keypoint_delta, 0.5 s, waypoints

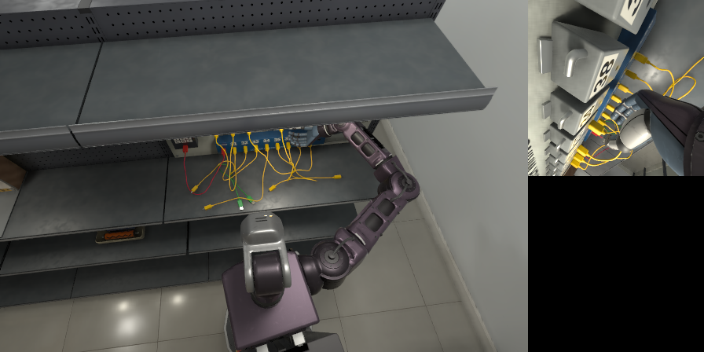R 94 749 622, -98 7 17, 8 99 9, 25, tips 12 20 104, 17 58 105, 3 58 105, -11 58 102, -23 60 92. Base. Camera 2001, -1 87 50, 100 1 0

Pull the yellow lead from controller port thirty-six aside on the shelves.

R526466473501571438516550469t500500500i500499500m500499500r500501500l500500500 B500500500
